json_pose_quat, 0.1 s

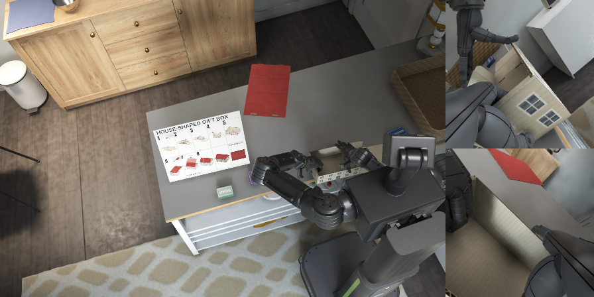R 414 -85 810, -3 1 -100, 100 -8 -3, 81, tips 15 -32 89, 22 122 80, 4 134 78, -14 122 82, -32 104 71. L 428 58 769, -1 -9 -100, 4 99 -9, 24, tips 13 -26 103, 18 -61 105, 4 -63 105, -10 -63 102, -23 -61 92. Base. Camera -323 552 2518, 51 -6 -86, -30 -95 -12
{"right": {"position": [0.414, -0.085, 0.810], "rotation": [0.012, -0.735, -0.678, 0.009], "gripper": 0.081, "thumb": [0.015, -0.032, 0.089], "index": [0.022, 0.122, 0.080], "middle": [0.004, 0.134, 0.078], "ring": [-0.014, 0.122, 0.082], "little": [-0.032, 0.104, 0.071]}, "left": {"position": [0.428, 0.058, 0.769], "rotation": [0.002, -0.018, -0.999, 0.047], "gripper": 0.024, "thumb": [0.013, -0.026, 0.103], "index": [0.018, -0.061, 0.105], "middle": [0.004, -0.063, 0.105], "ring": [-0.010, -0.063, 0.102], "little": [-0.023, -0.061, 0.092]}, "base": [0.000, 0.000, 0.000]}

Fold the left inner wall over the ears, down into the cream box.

{"right": {"position": [0.414, -0.086, 0.806], "rotation": [0.011, -0.735, -0.678, 0.008], "thumb": [0.012, -0.031, 0.090], "index": [0.022, 0.121, 0.080], "middle": [0.004, 0.135, 0.078], "ring": [-0.015, 0.120, 0.085], "little": [-0.032, 0.105, 0.071]}, "left": {"position": [0.430, 0.059, 0.776], "rotation": [0.001, -0.018, -0.998, 0.059], "gripper": 0.008, "thumb": [0.014, -0.036, 0.100], "index": [0.017, -0.050, 0.103], "middle": [0.004, -0.057, 0.104], "ring": [-0.010, -0.061, 0.102], "little": [-0.023, -0.060, 0.092]}}
